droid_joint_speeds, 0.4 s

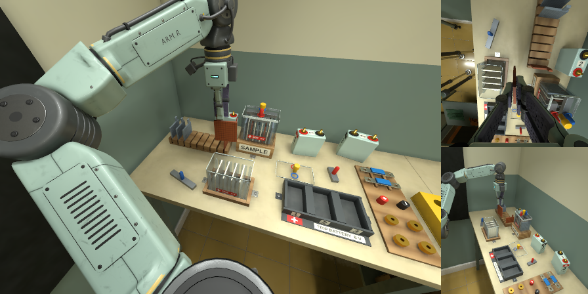R joints -54 119 67 93 -123 -106 53, 673 -19 246, 0 -5 -100, 97 -24 1, 5. Torso joints 610. Base. Head -2 42. Camera 240 -3 497, 74 -3 -67, -3 -100 0

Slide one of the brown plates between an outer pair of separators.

[-0.34, -0.04, -0.31, 0.49, -0.10, 0.11, -1.89, 1.00, -0.001, 0.000, 0.000, 0.000, 0.00, 0.00]
